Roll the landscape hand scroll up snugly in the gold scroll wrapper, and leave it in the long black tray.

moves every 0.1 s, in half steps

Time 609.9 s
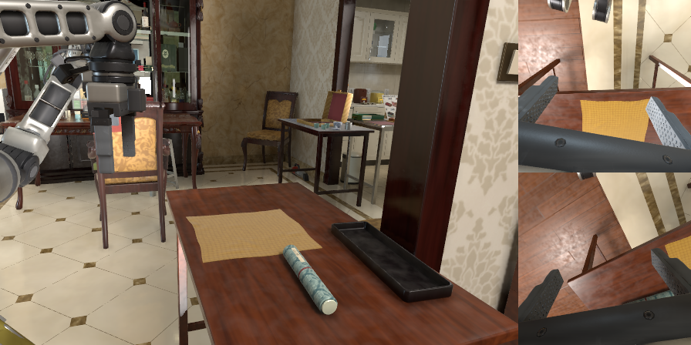C515 R442538396500600500493500600110e399497341 L413533455500600500493500600110e370501508

hold
hold
L499502494496500502500
L499504485490500503500
L498508476485498506500
L496510468481496508500
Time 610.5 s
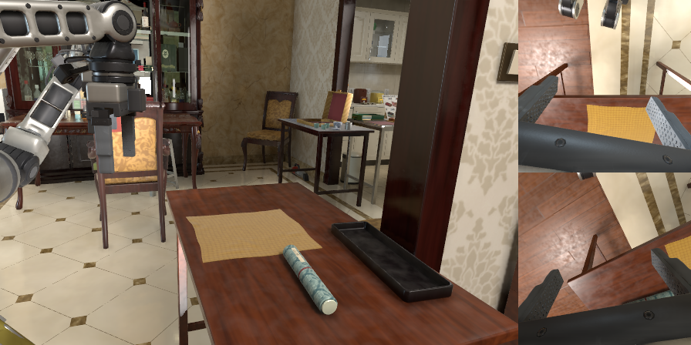C515 R442538396500600500493500600110e399497341 L413534451497600492492508599110e371502509

L494508458475496509500
L491506448468494512500e509510509
L489502440461492516500e510512510
L488496434457488521500e514518513
L486488428454484524500e516520514
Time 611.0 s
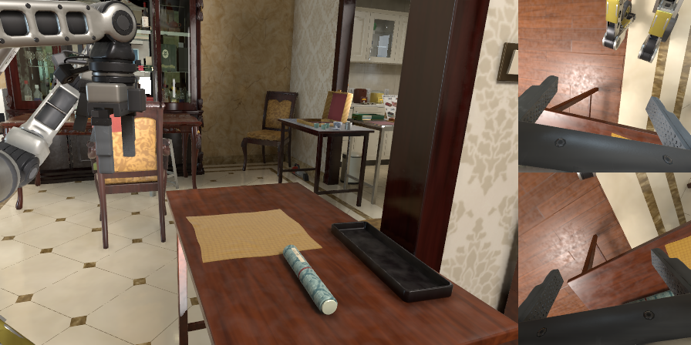C515 R442538396500600500493500600110e399497341 L410534435485590458480538590110e374506511

L487476425451482531500e519522515
L492462425447478537500e520526516
L498450428444472544500e518530517
L505438434443468551500e518532520
L518426445442464558500e518534520
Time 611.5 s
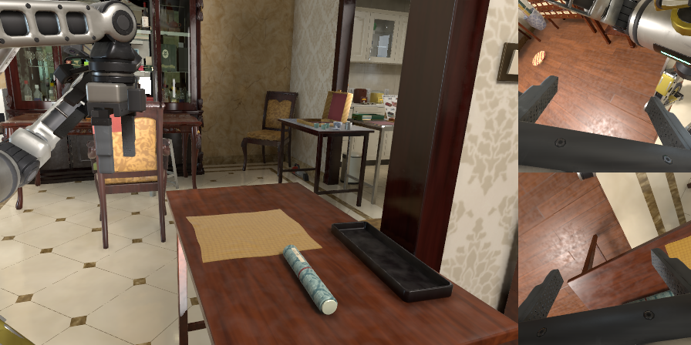C515 R442538396500600500493500600110e399497341 L409524418474554420446560559110e379512515

L536420458442462565500e516536521
L556418473442458574500
L577424491445456584500
L598438509449456591500
L615458525451456596500
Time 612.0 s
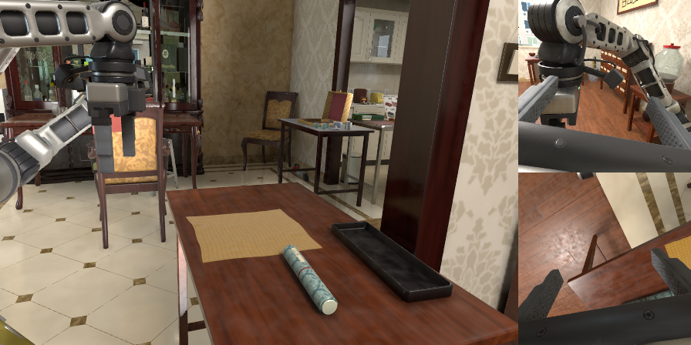C515 R442538396500600500493500600110e399497341 L430502413500488401400509499110e383523521

L629490538456456600500
L636530547463454601500e504534516
L636572550472454601500
L626606553478454600500
L608632558483454600500
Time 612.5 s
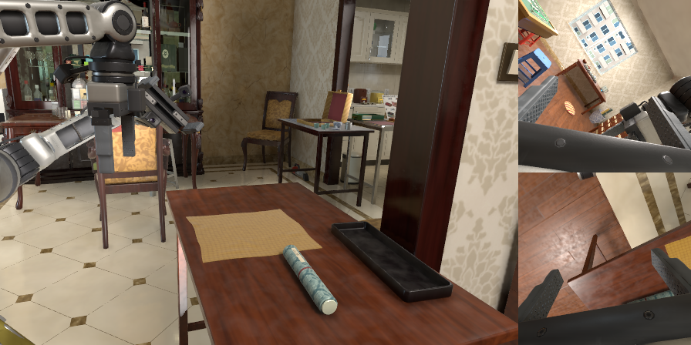C515 R442538396500600500493500600110e399497341 L464519426557488419444422472110e386532524

L583638558484456602500
L552604547479460597500e504502498
L522544524474468584500e505488493
L499500507472476571500e504472486
L482486496473480569500
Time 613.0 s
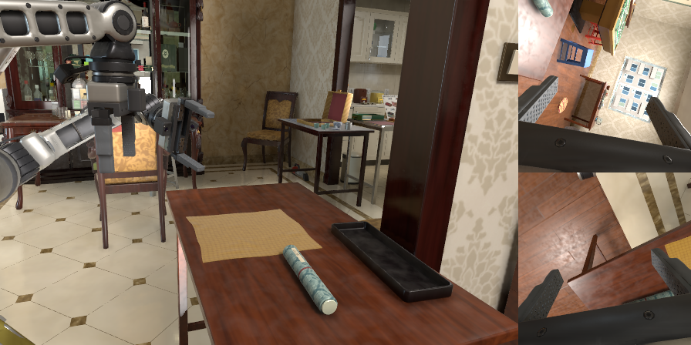C515 R442538396500600500493500600110e399497341 L473535434572527437526404488110e386532524

L467508493481480571500
L458540502496478568500
L455562513511480562500
L450570522519482558500
L445564525522482554500e507488487
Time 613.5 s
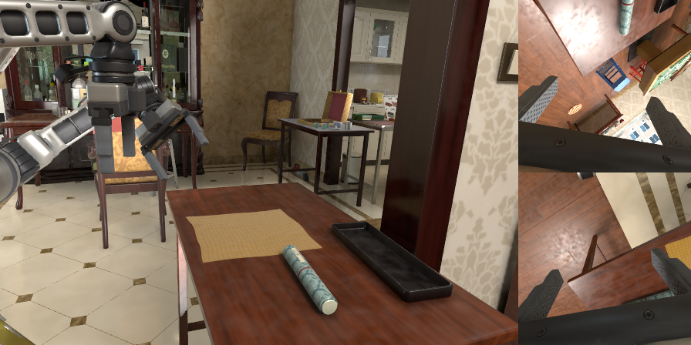C515 R442538396500600500493500600110e399497341 L461548437555568452577436497110e387525520

L441556529522482550500e508494489
L437546531522484545500e506492490
L437538531523486542500e506490490
L440530532523488540500e506490490
L443522533523488535500e506492490
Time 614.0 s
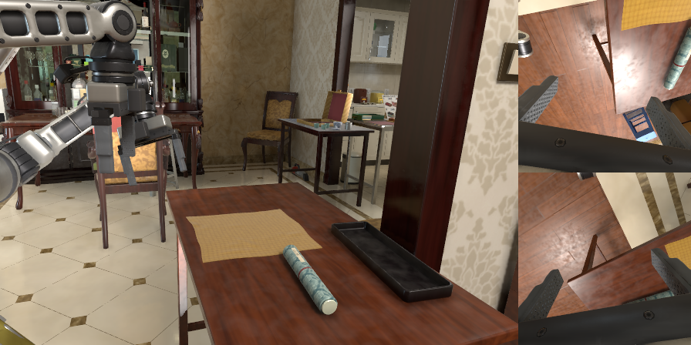C515 R442538396500600500493500600110e399497341 L444559445527593475596472500110e389523517

L446514531522490529500e505494493
L450510529520492525500e505496493
L455508526519492524500e505496493
L461504525518492520500e505496493
L468500521516494517500
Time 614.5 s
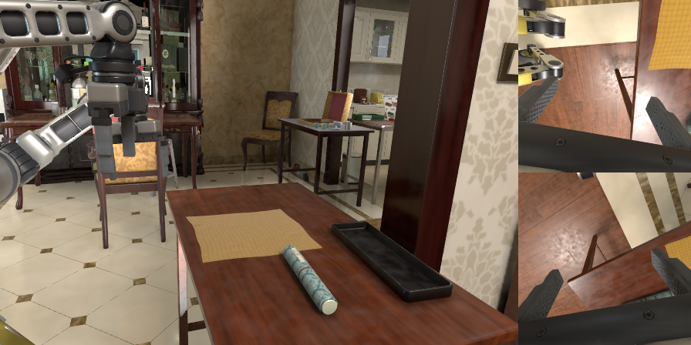C515 R442538396500600500493500600110e399497341 L432561452509599492600492505110e390522516

L473500517512496514500
L480498513510498510500
L487498509506498508500
L494500506
L498500501
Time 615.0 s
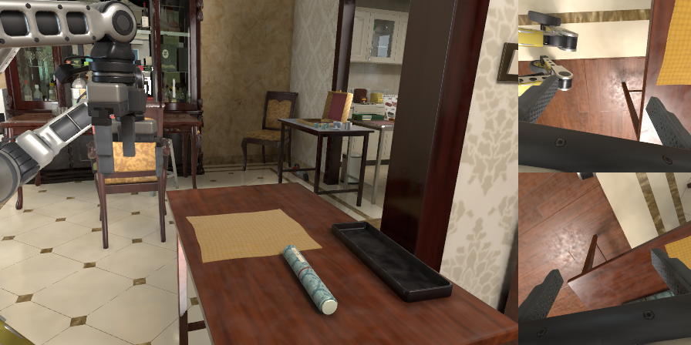C515 R442538396500600500493500600110e399497341 L427560455500600500600500507110e390521515

hold
L500500500
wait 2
R499500503
R498504508505502502500
R496506518512504505500
R494508528517508507500
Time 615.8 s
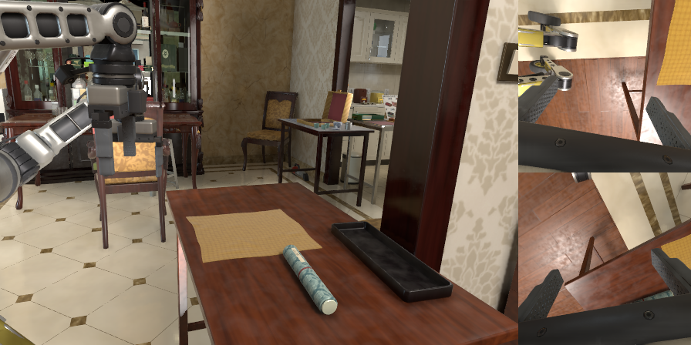C515 R442539398498600504495496600110e400498340 L427560455500600500600500507110e390521515

R493508538523512508500e504504495
R489508547527514513500e503504494
R486506555532518517500e509508491
R486502562538522520500e511512487
R487494568543526525500e512514484 L500500500
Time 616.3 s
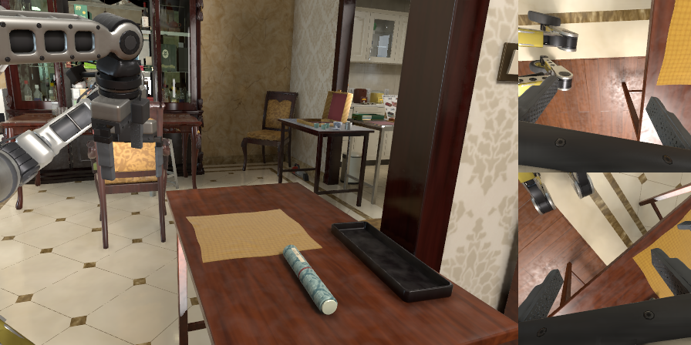C515 R439541412488594532512470594110e402500338 L427560455500600500600500507110e390521515

R487486573544532531500e514514484
R489476574548538538500e516516483
R496464573550544546500e514518479
R507452569551548552500e516520478
R520444562550552560500e516522478
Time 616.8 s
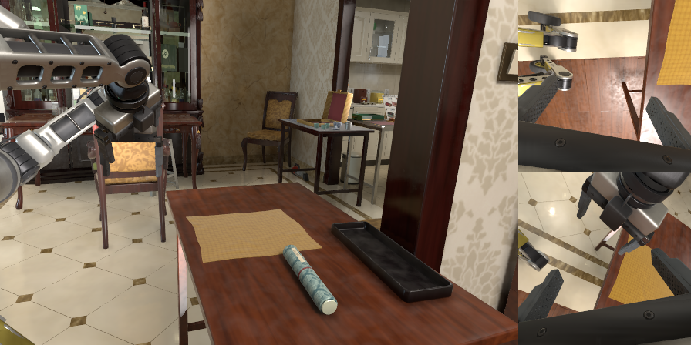C515 R437534430478568570554449567110e406504334 L427560455500600500600500507110e390521515

R534440552550558568500e517526477
R553442540549560578500e516526475
R573446522546562586500e516526475
R592462503544564592500e515530474
R605482485542566600500e513532473
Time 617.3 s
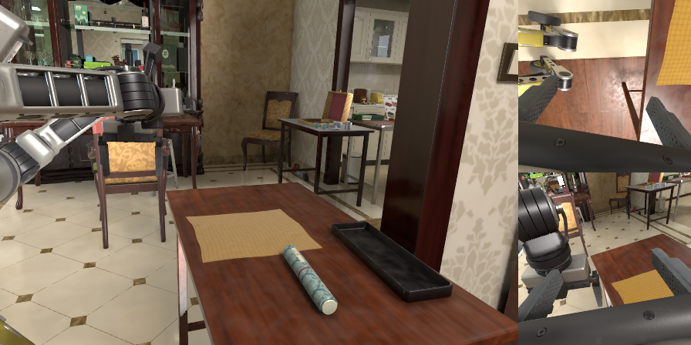C515 R451519441497518598600492505110e410511328 L427560455500600500600500507110e390521515

R612508468539566606500e513532473
R612538451536566610500e513532473
R606572439532566612500e511532474
R589604430530566616500e509532475
R565630422525566616500e509532475
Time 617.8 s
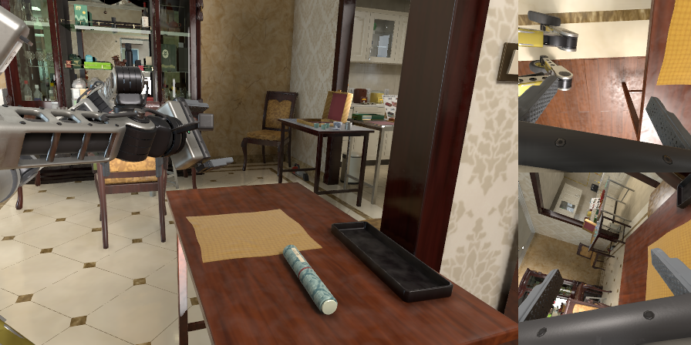C515 R482533427552513584533588466110e413519321 L427560455500600500600500507110e390521515

R539644416518564610500e506534474
R517634414508558596500e504534473
R504608410495550571500e500532470
R495582405484542551500e496532468
R489568402482536543500e492530468
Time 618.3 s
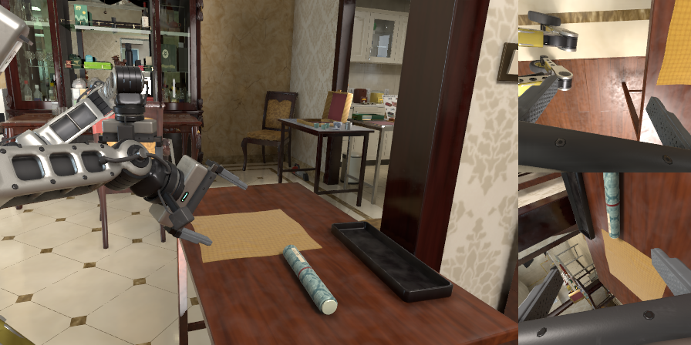C515 R487565403562558553445580477110e414529313 L427560455500600500600500507110e390521515

R478562403481530542500e490530469
R466558407479526541500e491530471
R457552412479522541500e490528473
R450546415480518540500e489526474
R446538420481516537500e488524477
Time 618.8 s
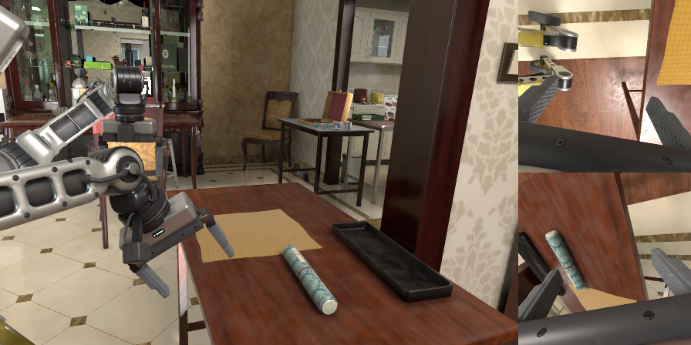C515 R477580378543586528414549483110e411537304 L427560455500600499600500507110e390521515

R445530427482514534500e490524481
R445524432482512534500e488518482
R446518438483508532500e489516483
R450512445486506528500e490516485
R453510450488506524500e487514484
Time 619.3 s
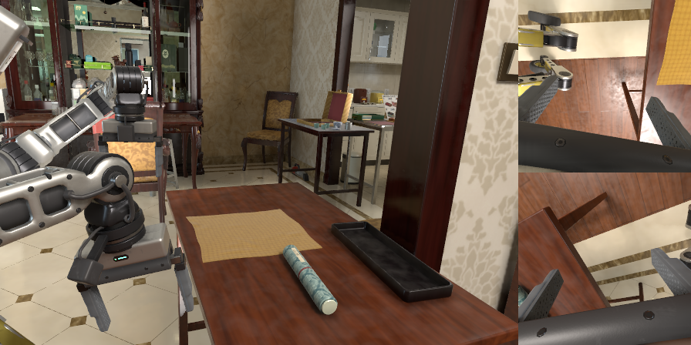C515 R462586360516598510402518487110e407542299 L427560455500600500600500507110e390521515

R460506451489508522500e488512486
R467502452490512519500
R476498451491516514500
R484496454494518510500
R492496464495516507500
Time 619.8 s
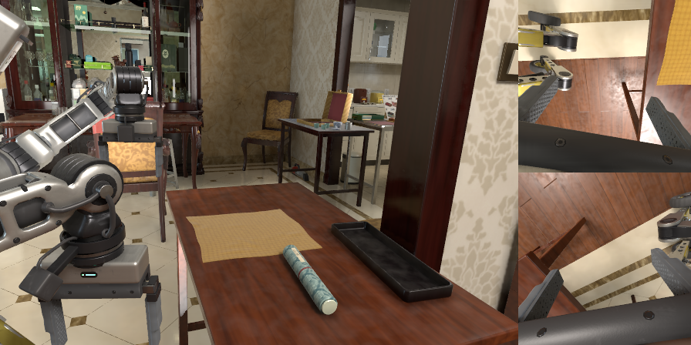C515 R453587347502600502400502499110e403544295 L427560455500600500600500507110e390521515

R496498480
R498500492498504501500
hold
hold
hold
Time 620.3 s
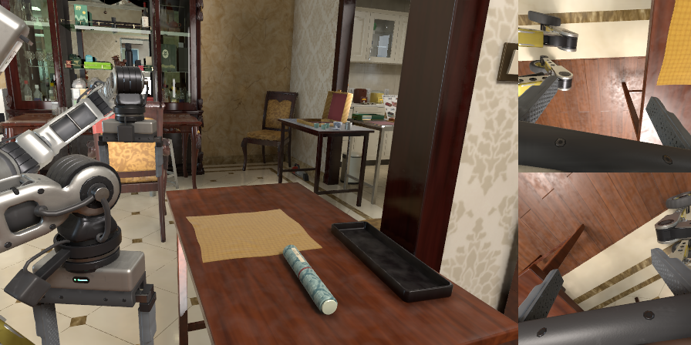C515 R453587344500600500400500503110e402544294 L427560455500600500600500507110e390521515

B501500504
B503500512
B506500521
R501500502 B509500530
B511500539
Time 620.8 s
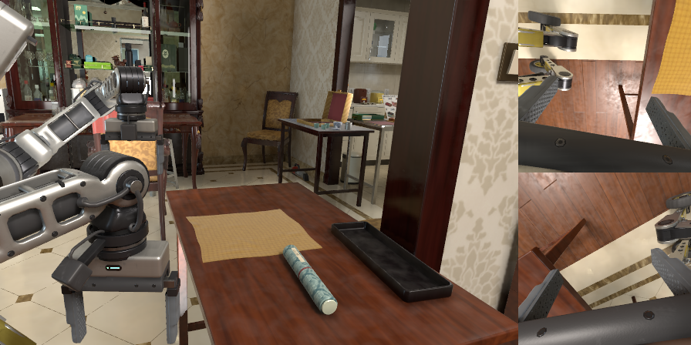C515 R459587351500600500400500497110e411544298 L426560460500600500599500513110e386521518

R501500502 B513501547
R501500502500498500500 L499500503 B515501554
B517501560
B519501566
B520501571
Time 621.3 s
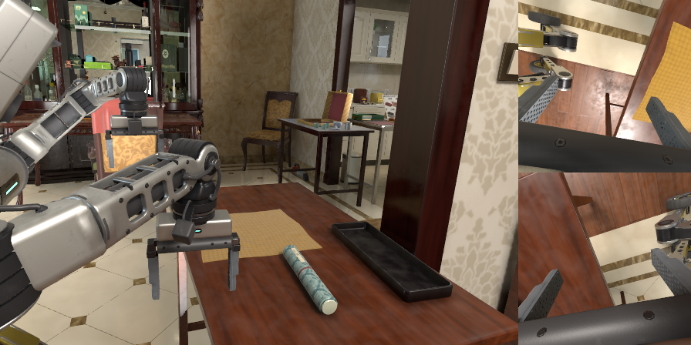C515 R479587382500600500404500473110e441544317 L421560481500600500593500536110e369521526

R501500502 B521501575
B522502578
B523502581
L498500501 B523502582
B523502581
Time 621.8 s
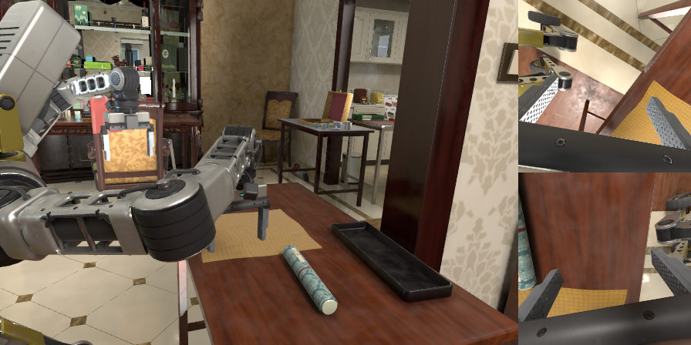C515 R491587422500600500415500448110e475544353 L409560502500600500580500560110e345521532

B522502580
B522501578
B521501574
B520501570
B518501565
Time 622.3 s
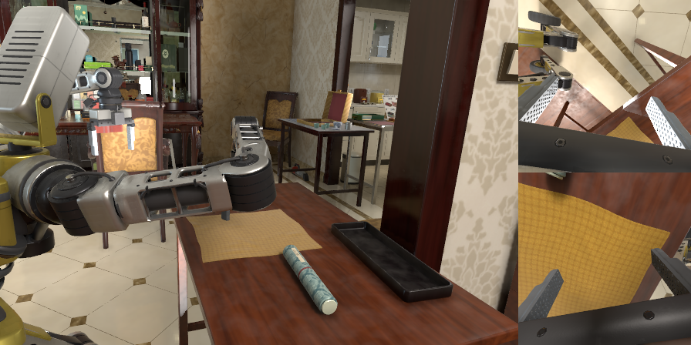C515 R492587471500600500435500424110e497544396 L389560521501600500558500582110e321521530

L500500500 B516501559
L502500499 B515501552
B513501545
B510500537
R501500497 B508500528
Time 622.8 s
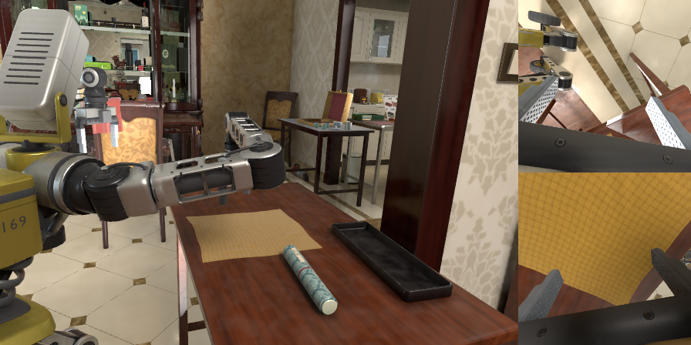C515 R485587497500600500449500414110e504544427 L376560528501600500543500591110e306521525

B506500519
B503500510
R501500497500502500500 L502500499 B501500501
B503500490
R500500500 B508500479
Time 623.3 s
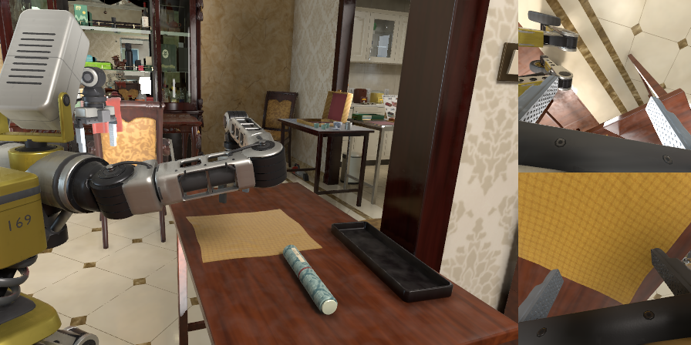C515 R485586499500600500450500413110e505544431 L375560529501600500541500591110e304521525

R501500502 B512500469
B516499459
R502500499 L503500501 B519499450
B522499441
B524499434
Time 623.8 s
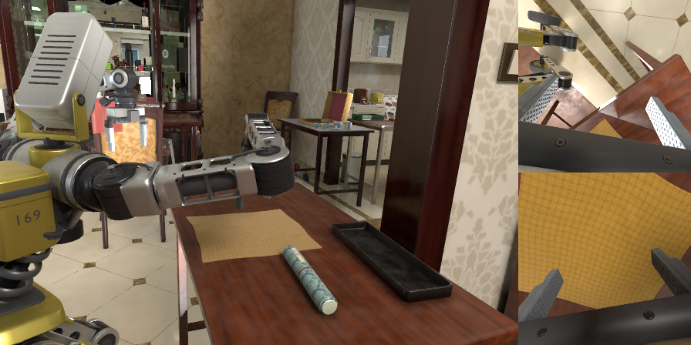C515 R501586487500600500434500425110e507544418 L399560537500600500558500582110e325521544

R499500498 B526498429
B528498426
B529498423
R502500499 B529498421
B529498421
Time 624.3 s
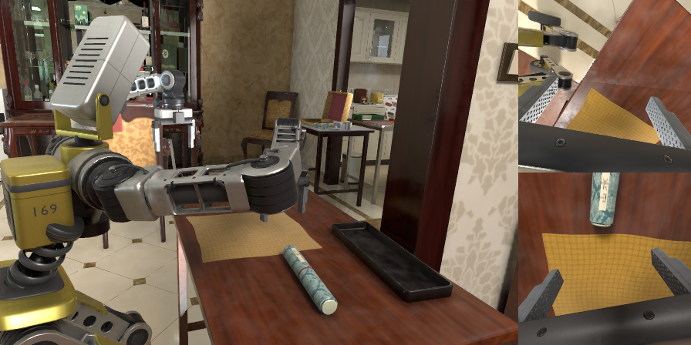C515 R518586464500600500417500444110e506544394 L433560540500600500577500564110e367521566

B528498424
B527498428
B525498433
B522499439
R498500501 B519499446
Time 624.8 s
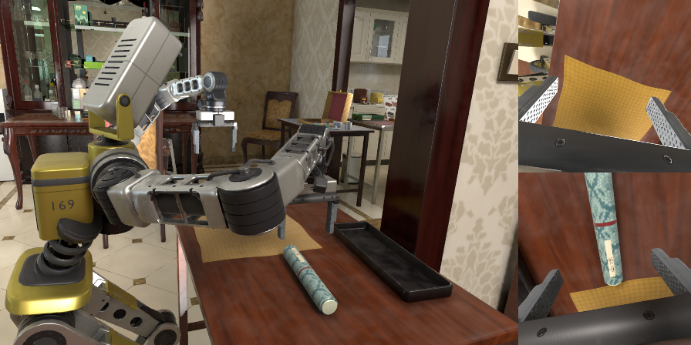C515 R530587435500600500405500470110e499545373 L469560532500600500592500539110e411521576

B517499455
R501500502 B514499464
R501500502 L498500501 B509500475
B505500486
R499498503
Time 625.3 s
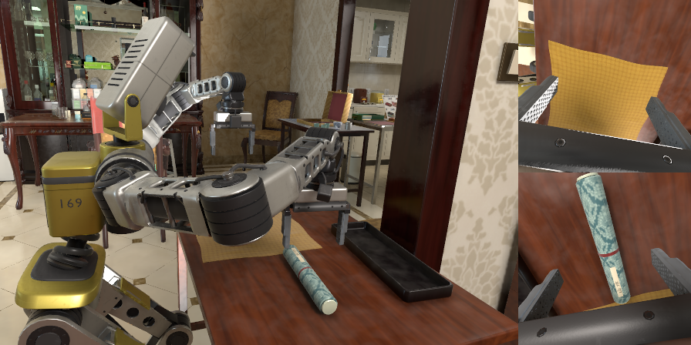C515 R532587425500600500402500480110e494544365 L481560527500600500595500530110e431521577

hold
hold
hold
hold
R497524506500498500489
